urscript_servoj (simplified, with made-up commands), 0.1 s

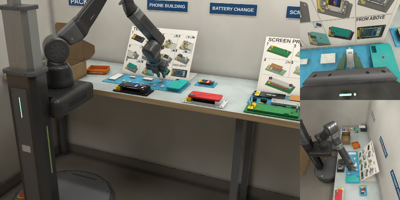R joints 47 52 86 67 29 77, 501 -359 42, 63 -1 -78, -2 -100 0, 22. Torso joints 459. Camera -1311 -1083 646, 85 37 -36, 40 -92 0
servoj([0.8164, 0.9097, 1.5078, 1.1726, 0.5100, 1.3482])
rq_move(204)
set_torso([0.459])

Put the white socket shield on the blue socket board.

servoj([0.8730, 0.8345, 1.5914, 1.1665, 0.5409, 1.3062])
rq_move(215)
